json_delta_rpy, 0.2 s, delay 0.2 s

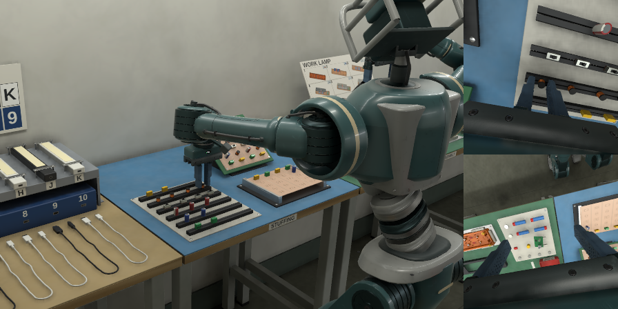R 311 -332 309, 0 0 -100, 0 100 0, 110. L 546 163 28, 0 0 -100, 0 100 0, 21. Base. Camera -688 1099 732, 71 -60 -37, -64 -77 3

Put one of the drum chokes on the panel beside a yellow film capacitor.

{"left": {"position": {"x": 0.1, "y": -0.1, "z": -0.9}, "grip": 0.13}}
